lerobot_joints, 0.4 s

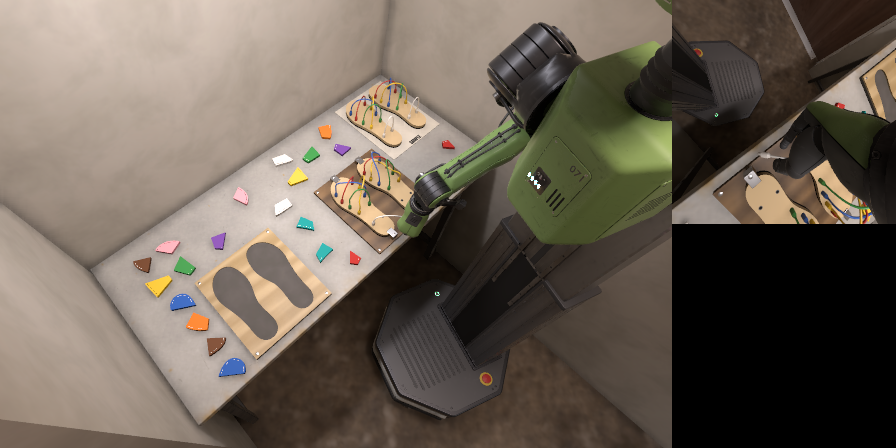R joints -43 12 117 -70 -32, 112 -260 73, -39 -51 -77, 65 44 -62, 9, tips 15 30 124, 16 63 125, 6 44 74, -10 40 66. Torso joints 916. Base. Camera 563 199 1105, -20 -45 -87, -92 39 1
{"j1.pos": -42.9, "j2.pos": 11.9, "j3.pos": 117.4, "j4.pos": -70.4, "j5.pos": -32.5, "grip.pos": 9, "thumb_x.pos": 14.9, "thumb_y.pos": 29.9, "thumb_z.pos": 124.2, "index_x.pos": 15.6, "index_y.pos": 63.4, "index_z.pos": 125.5, "middle_x.pos": 6.4, "middle_y.pos": 43.9, "middle_z.pos": 74.4, "ring_x.pos": -10.0, "ring_y.pos": 40.0, "ring_z.pos": 66.0, "t1.pos": 916.3, "forward.pos": 0.0, "left.pos": 0.0, "turn_left.pos": 0.0}

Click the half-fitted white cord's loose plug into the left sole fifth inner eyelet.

{"j1.pos": -43.2, "j2.pos": 11.3, "j3.pos": 116.4, "j4.pos": -69.0, "j5.pos": -34.2, "grip.pos": 9, "thumb_x.pos": 15.0, "thumb_y.pos": 30.5, "thumb_z.pos": 123.8, "index_x.pos": 15.5, "index_y.pos": 63.7, "index_z.pos": 125.5, "middle_x.pos": 6.3, "middle_y.pos": 43.8, "middle_z.pos": 74.5, "ring_x.pos": -10.0, "ring_y.pos": 40.3, "ring_z.pos": 65.4, "t1.pos": 916.3, "forward.pos": 0.0, "left.pos": 0.0, "turn_left.pos": 0.0}
